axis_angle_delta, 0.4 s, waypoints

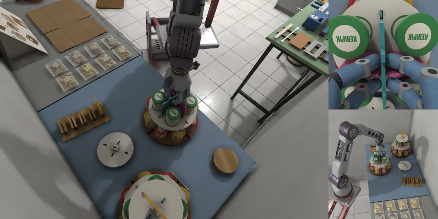R 776 -150 984, 3 1 -100, 87 49 3, 5, tips 18 -10 146, 18 11 146, -18 11 146, -18 -10 146. Base. Camera 1131 -293 1543, -47 14 -87, 18 98 7

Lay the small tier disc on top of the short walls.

position: 0.0 0.0 0.0; gripper: 1.4; thumb: 0.0 -0.4 0.0; index: 0.0 0.5 0.0; middle: 0.0 0.5 0.0; ring: 0.0 -0.5 0.0
base: 0.0 0.0 0.0
